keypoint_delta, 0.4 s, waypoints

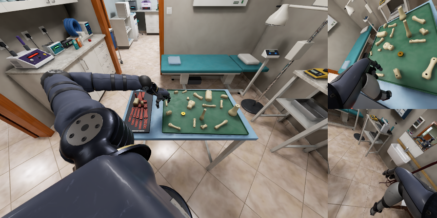R 570 306 -248, 0 100 0, 87 0 49, 96, tips 15 -12 123, 21 106 124, 4 106 125, -13 107 122, -28 104 102. L -3 501 502, 0 100 1, -80 0 -60, 45, tips 15 -6 124, 15 -87 126, 6 -43 74, -10 -40 66, -21 -39 60. Base. Head 51 48. Camera 591, 0 74 67, 100 0 0

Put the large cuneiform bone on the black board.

R500499500501501498499501501 L536528486501501509504500487t500501500i500500500m500500500r500499499l501500499 B500500499 E495500
